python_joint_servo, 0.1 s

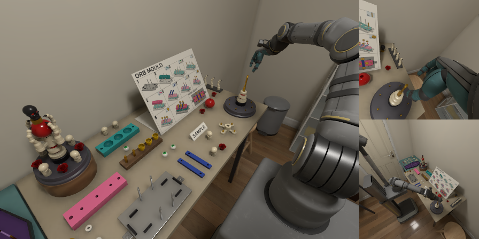R joints 85 45 40 68 -15 39 5, 409 -487 1044, 22 17 -96, 59 -81 -1, 29, tips 12 11 104, 12 68 106, 6 37 62. Torso joints 579. Base. Camera 141 362 1400, 50 -59 -64, -76 -65 0
arm.servo_j([1.488, 0.792, 0.705, 1.179, -0.259, 0.676, 0.081])
arm.gripper.move(0.029)
arm.move_thumb(0.012, 0.011, 0.104)
arm.move_index(0.012, 0.068, 0.106)
arm.move_middle(0.006, 0.037, 0.062)
torso.move(0.579)
base.move(0.000, 0.000, 0.000)

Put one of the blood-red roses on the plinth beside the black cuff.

arm.servo_j([1.358, 0.665, 0.679, 1.123, -0.305, 0.819, 0.174])
arm.gripper.move(0.030)
arm.move_thumb(0.012, 0.010, 0.104)
